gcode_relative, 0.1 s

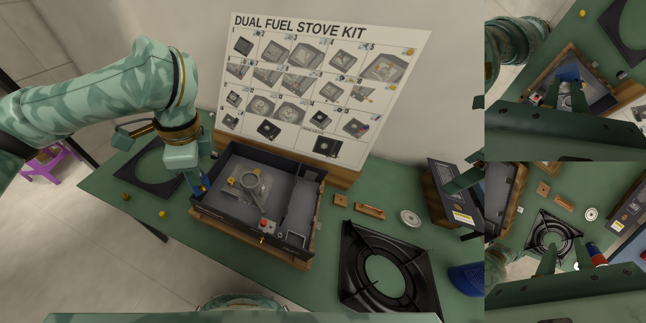R 334 -426 257, 0 -1 -100, 34 -94 1, 32. L 372 101 238, 1 0 -100, 99 12 1, 21. Base. Head 0 50. Camera 153 0 545, 64 0 -76, 0 -100 0

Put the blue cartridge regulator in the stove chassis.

T2 G91 G1 X0.0 Y0.0 Z0.0 A0.0 B0.0 C0.0 S0.0
M100 (base) 0.7 3.8 -1.7
